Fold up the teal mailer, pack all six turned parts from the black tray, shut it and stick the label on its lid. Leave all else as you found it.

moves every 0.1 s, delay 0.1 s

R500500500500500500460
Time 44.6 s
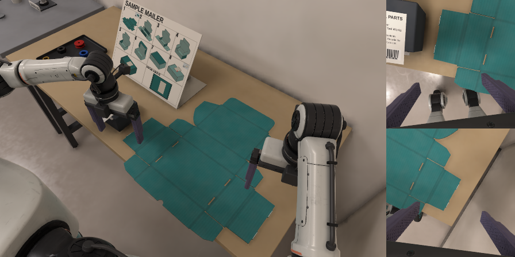C551 R553651317500600500594500465128e540616251 L446671377500600500594500465128e372618383

R490502510501492500460 L490488505e489485504
R475505525502481501460e503509519 L475470513500501500460e474466509
R464507535502474501500e503511528 L463464521500503500460e464465507
R462508537502472501500e502512531 L456470524500506500460e457473505
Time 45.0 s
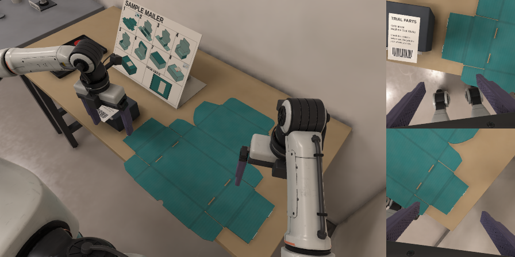C551 R546653324499600501599501483122e540618254 L439663381500600501593500464096e367611384

R463508537503471502460e501507530 L452477527499509500460e453478502
R462508537503471502460e500500529 L451483529499511501460e454487499
R462508536503472502475e500495528 L450486529500512501466
R463508536503472502500e498494530 L450486530500512501500e458496494
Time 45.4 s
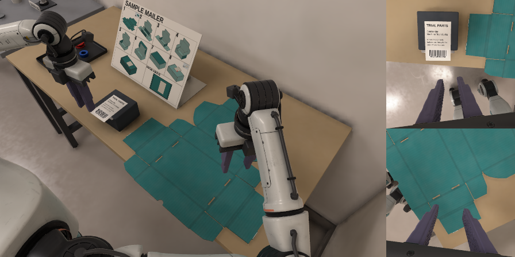C551 R527657343495600504595503532046e541620272 L415653394500600500586500449014e342602385

R463507536503472502500e496494532 L449487530500512501500e460489491
R463508536503472502500e494498535 L450487530500511501500e461489489
R463508536503472502500 L463490521500508500500
R463508536503472502500 L484496509500504501500
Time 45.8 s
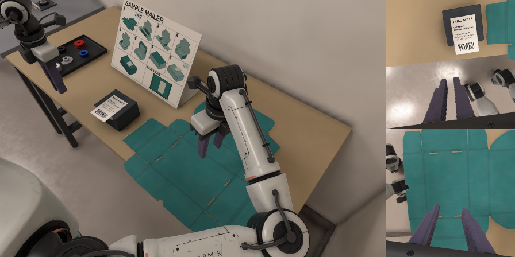C551 R511660358491599504572504570046e538619288 L395647406501600500577499436014e326598381

R463508536503472502500 L498499502
R463508536504472501500
R463507536504472501500
R463507535503472502500
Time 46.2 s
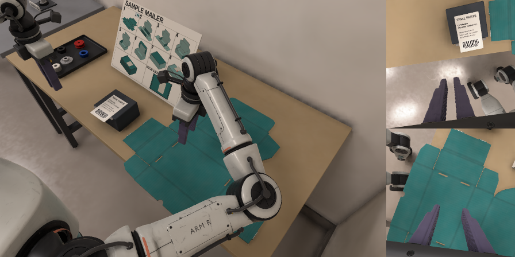C551 R496663372487599504541502591046e532621302 L394647406500600500576500435014e326598381

R473506526502480501500
R488503511502492500500
hold
hold
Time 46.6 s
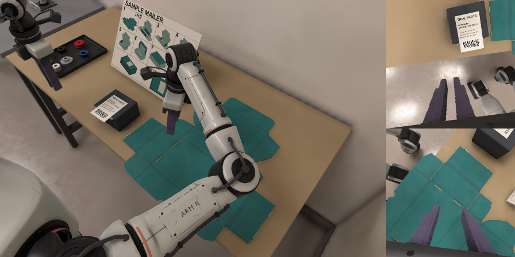C551 R487665381485599503518500598046e524622313 L394647406500600500576500435014e326598381

hold
R500500500500500500500
R500500500
L501501499500500499500
L503502498499499498500
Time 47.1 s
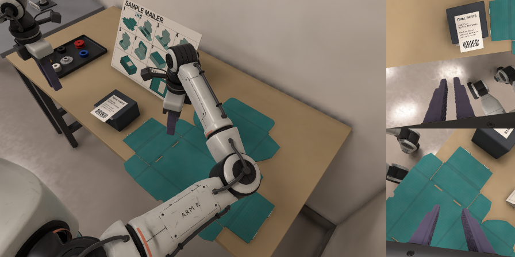C551 R487665381485599503518500598046e524622313 L394647406500600500576500435014e326598381

L507504496498497496500
L511506494497495495500
L514507492496494494500e497501499
L518507489495493491500
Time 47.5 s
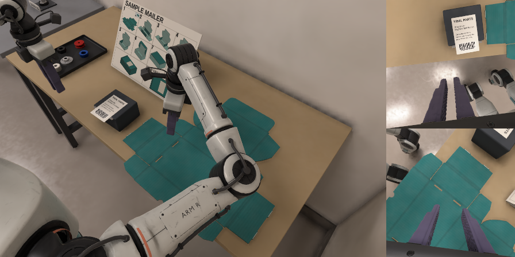C551 R487665381485599503518500598046e524622313 L397649405505600497579495438014e325600381

L522507487493491490500
L525508485491488489500e495506499
L527507483490486488500e493505498
L529504481488485486500e492509498
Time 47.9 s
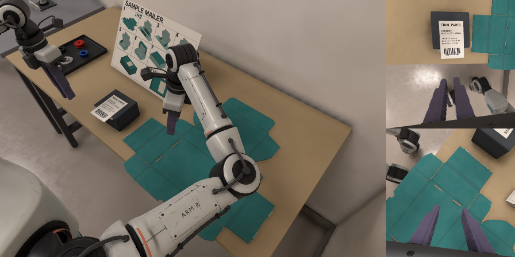C551 R487665381485599503518500598046e524622313 L406652399520597489584477452014e324602381

L532502479485483485500e492510498
L534499478482480485500e493510498
L534495479479478486500e491510497
L534491481476477485500e492510497
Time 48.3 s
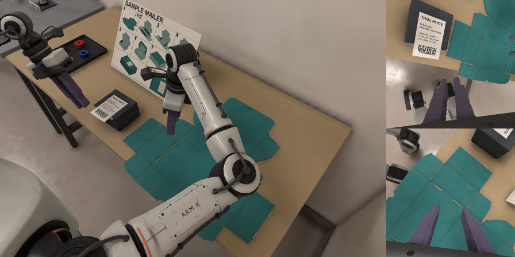C551 R487665381485599503518500598046e524622313 L420653390544587478586452483014e321605380

L534486484474475485500e490512496
L532482487470473486500e488513494
L530479493466472486500e489512495
L527478500463470487500
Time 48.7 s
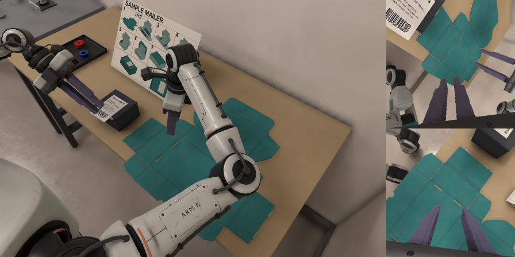C551 R487665381485599503518500598046e524623313 L437646383574560469567440544014e316611378

L523477508461469488500
L519476516459470488500
L514476523458470487500e491508494
L510475528460471487500
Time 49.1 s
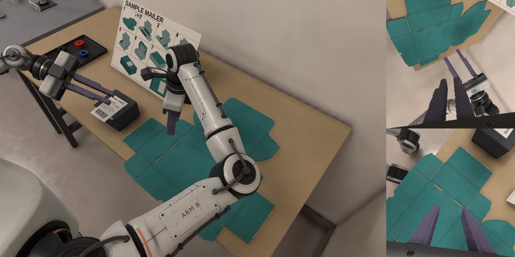C551 R487665381485599503518500598046e524622313 L446636387594528482525475593014e311616375

L506472531463473486500
L503470532466474485500
L500471532470475486500
L496476531472476488500e501492501
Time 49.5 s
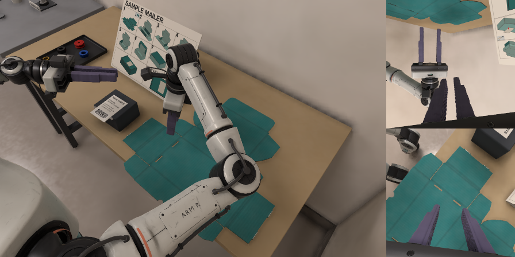C551 R487665381485599503518500598046e524622313 L449624401599506513485529595014e309616374

Re501497499 L491484531473476490500e501494501
L486493529474476493500e501495501
L483499524476477496500e504491503
L481505519479477500500e504489504
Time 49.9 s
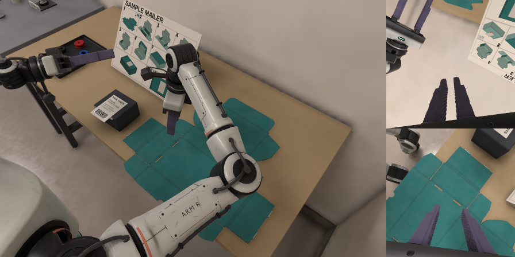C551 R487665381485599503518500598046e525622313 L444618414589505546462566565014e310612374

Re501498499 L478508514482478504500e506486504
L476510506484481508500e506483503
L473517500484482512500e509483504
L469521496484483514500
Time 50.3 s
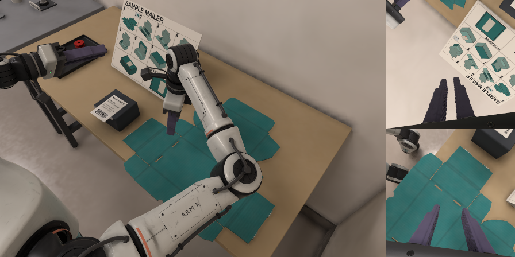C551 R487666381485599503518500598046e525622313 L434622418569527567442575530014e312606376

L466526496483483515500
L464530499480482514500
L464531504477479511500
L465530506475476507500e511488504
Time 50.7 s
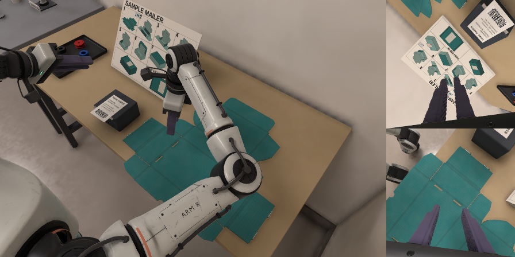C551 R487665381485599503518500598046e525621313 L421633417546555570425566498014e315601376

L468527506474475504500e511487503
L470523503475474502500e511490503
L474519498476475501500e512492503
L478514493478477501500e510491502
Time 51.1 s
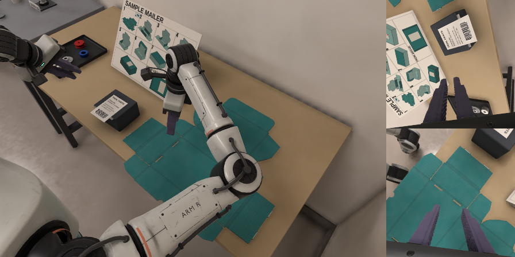C551 R487665381485599503518500598046e525621313 L405646418515584552434548442014e321595378

L482509490480479502500e510491502
L485506488482480502500e509493502
L488503488484482501500e509495502
L490500488486485501500e506495501
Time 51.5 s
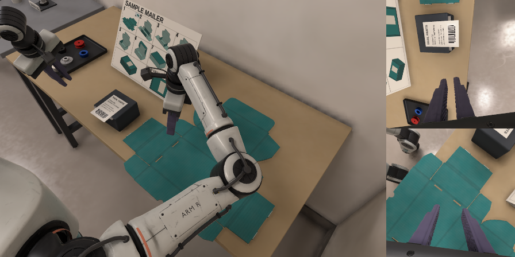C551 R487665381485599503518500598046e525621313 L398649415502595530454527415014e324593379

L493498488488487501500e507494501
L495497489489489501500e506496501
L496496491491491501500e505498501
L497496493493493501500e503497500
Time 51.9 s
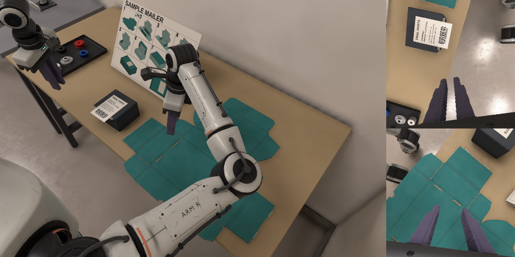C551 R487665381485599503518500598046e525621313 L394648409496600509475507404014e327591379

L499497494495494500500e503496500
L499498496496496500500
L499499498
hold
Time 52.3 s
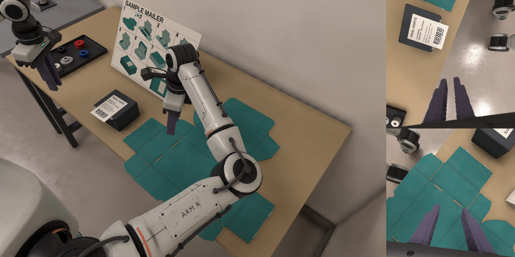C551 R487665381485599503518500598046e525621313 L394647407495600501482500402014e327590379

hold
hold
B501500496
B505500485
B511500471
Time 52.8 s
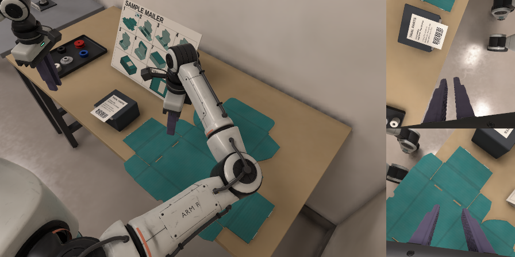C551 R488665380485599503519500598046e526621311 L395647407495600501481500402014e329590381

R502501500 L502500500 B516499458
B520499446
L502500500 B522499437
B524499431
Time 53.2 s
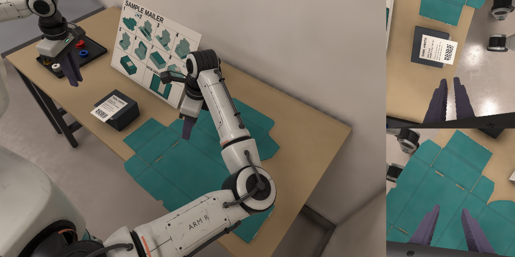C551 R505665374486599505533500595046e533621299 L417647413495600502467500406014e351590399

B526498429
B526498429
B525498432
B522499438
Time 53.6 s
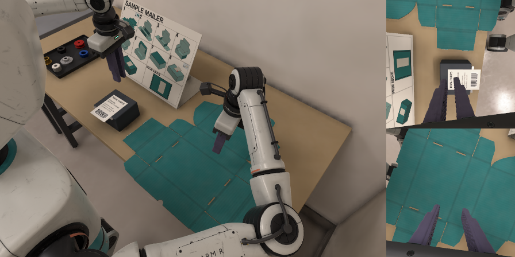C551 R527666362487599508550500587046e539621285 L447647417496600503450500414014e376590414

B519499447
B515499458
B510500471
L499500500 B505500485
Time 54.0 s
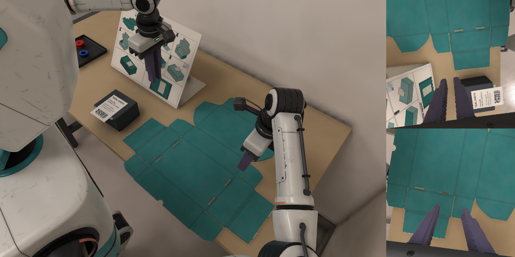C551 R543666348488599510564500577046e543621270 L474647416496600503436500423014e403590424

R499499501 L497500501500499500500
hold
L500500500
R500500500
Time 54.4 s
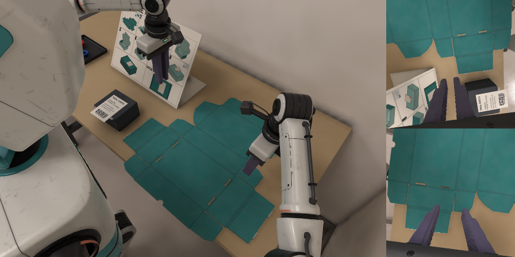C551 R545665345489599510566500575046e543621268 L478647415496600503435500424014e407590425

hold
hold
L500504500
L500525500
L499547501
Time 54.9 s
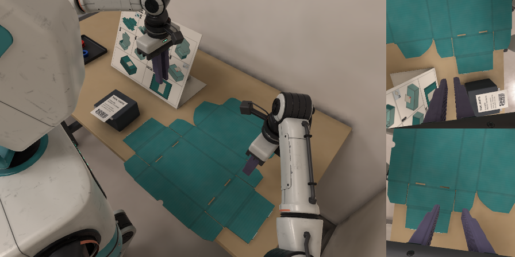C551 R545665345489599510566500575046e543621268 L478648415496600503435500424014e407590425

L498557501
L499557500e499521504
L499556500e500521503
L500556500e503522502
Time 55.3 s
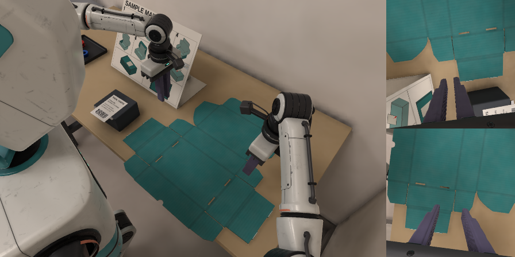C551 R545665345489599510566500575046e543621268 L477671415496600503435500424014e407600428

L501553499e504522501
L502547498e505521500
L502533498e506514499
L502519498
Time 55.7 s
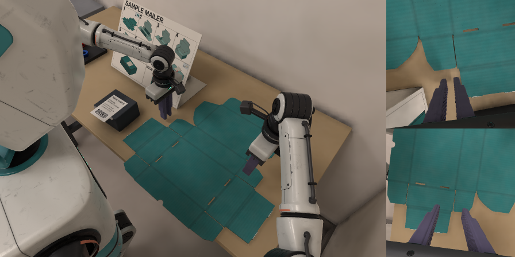C551 R545665345489599510566500575046e543621268 L478694415496600503435500424014e409609428

L504508497
L506504495
L512502490
L518502484
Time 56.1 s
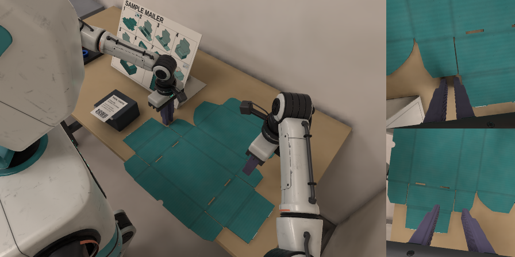C551 R545665345489599510566500575046e543621268 L479699414496600504435500424014e411611427

L521502481
L522502480
L520502481
L519501483
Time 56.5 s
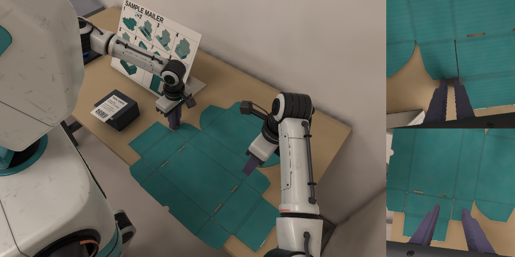C551 R545665345489599510566500575046e543621268 L487699407495600504435500424014e422613424

L511495489
L500486495499500499540e497491502
L488469486498500497540e484481507
L481459469497500496540
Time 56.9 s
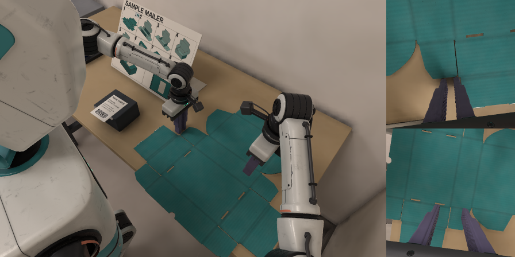C551 R545666345489599510566500575046e543621268 L491696402496600503435500424014e424611423

L477466454498500497540
R498501501 L475480445500500498540
R486507509502500502500 L475488440501500499535e512490494
R473514518504500505500 L476491438501500499500e521490490
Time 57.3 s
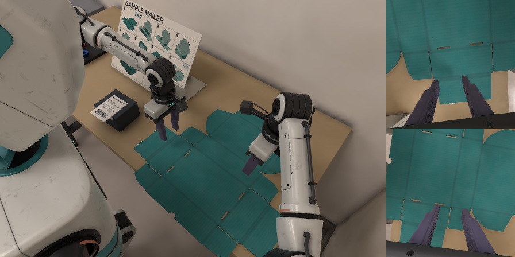C551 R544666346488599510566500575046e543622268 L480682381502600502435503424066e420603424

R467516521505500506500 L482493437501500499500e532490483
R466516522505500506500 L490495436
R467516522505500506500 L506497436500500500500
R467516522506500506500 L520499438
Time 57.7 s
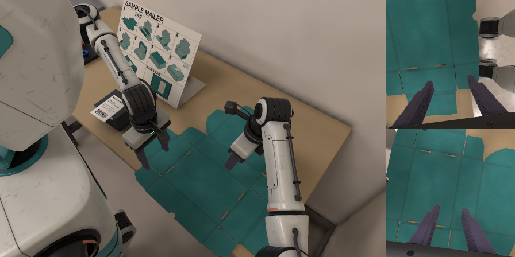C551 R530673355480596517566500575046e541629272 L474679353504600504435505424072e438600413

R467516521506500506500 L527500439
R469515520505499505500 L527500443
R480509513503500503500 L517500464
L507500488
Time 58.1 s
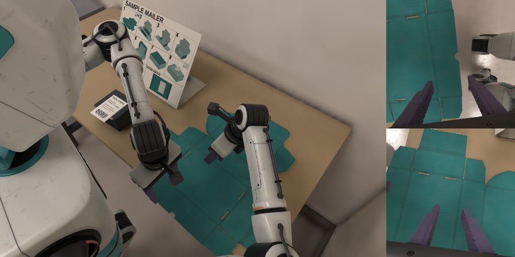C551 R516680364472593524565500576046e538636275 L485679328503600504435505424072e456601394

hold
hold
L500500500
hold
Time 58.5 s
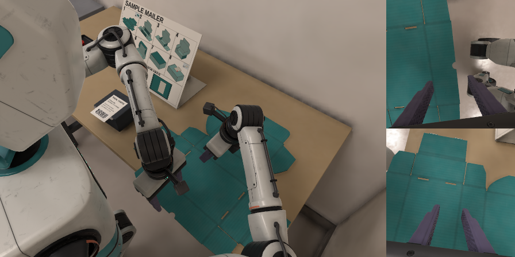C551 R515680365472593525566500575046e538636275 L486679327503600504435505424072e456601394

R500508499 L501508502501501500500
R499522499500501500500 L501522505e501506500
R498532499 L501531506500502500500
R498535498500502500500 L502533507
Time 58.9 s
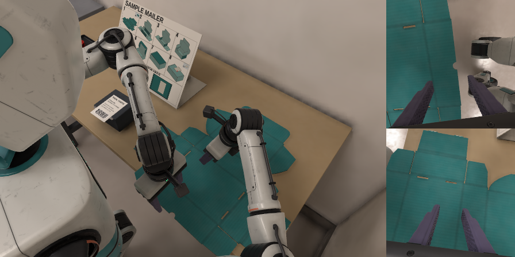C551 R515684364472593525566500575046e538638274 L486684328503600505434506425072e456603394

R499534499 L501526505
R500531500 L501512502500501500500
R500522500
R499516499
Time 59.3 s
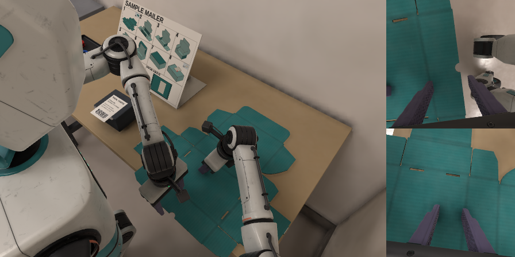C551 R515697364472592526567500574046e535644272 L486694330503600504433506426072e456608395

hold
hold
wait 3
L502500502
hold
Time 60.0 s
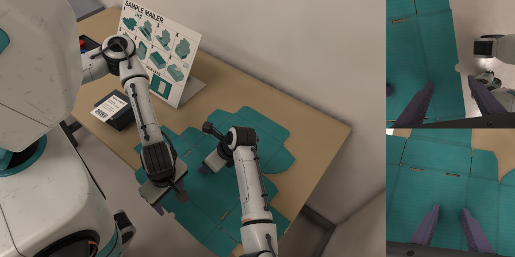C551 R515697364472592526567500574046e535644272 L486694330504600504432506426072e456608395

hold
hold
R498516498 L503509503
R498516497 L505517505
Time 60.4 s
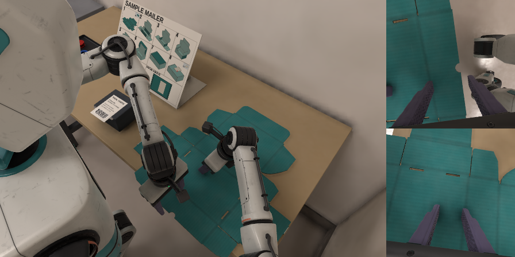C551 R515697364472593526567500574046e535644272 L487694330504600504433506426072e456608395

R497516496 L504514505
R496516495 L504506505
L507502508
L510501510
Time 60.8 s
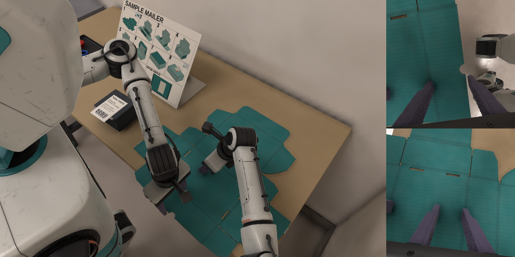C551 R515697364472592526567499574046e535644272 L488699332503600504433506426072e456611395

L510499510
L509496510
L509490509
L509486510
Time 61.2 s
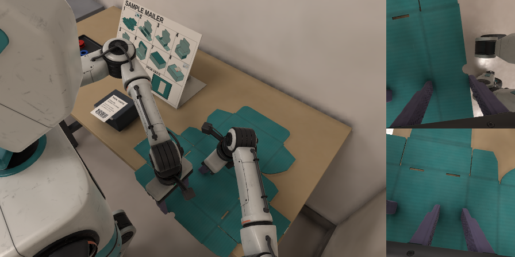C551 R515697364472592527568499574044e535644271 L489698333502600502432503427076e455611397

L511485511503499497500
L510486511503499496506
L502493502505499495500
L494504492507499493500e509491486
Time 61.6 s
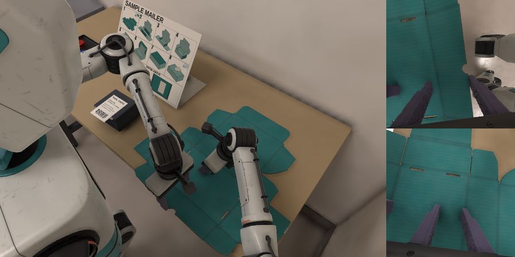C551 R515697364472592527568499574045e535644272 L490692334503600503433505426075e455608397

L492512491507500494500
L496515496505501496514
L504510504503500497500
L508501509502500498500
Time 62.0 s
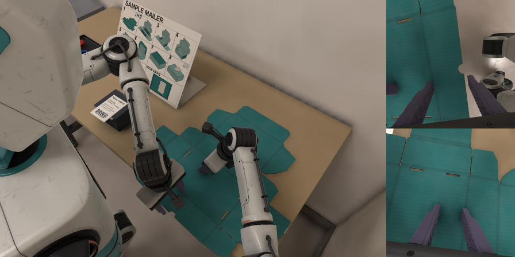C551 R515697364472592527568499574045e535644272 L488697332512598513433518428072e458607391

L509487510503500497500
L508477509504500496486
L509474512506500494500
L511476518508500493500
